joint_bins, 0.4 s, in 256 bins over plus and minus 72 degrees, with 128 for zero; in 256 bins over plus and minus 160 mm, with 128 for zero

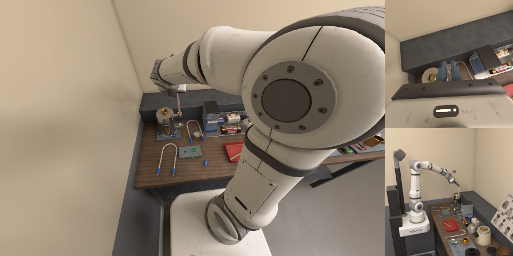R joints -28 0 116 -49 38 -106, 558 145 310, 69 -16 -71, -23 -97 0, 11. Torso joints 467. Camera 2 140 657, 66 -8 -75, -12 -99 0

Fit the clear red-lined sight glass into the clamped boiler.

128 129 129 126 127 130 17 128
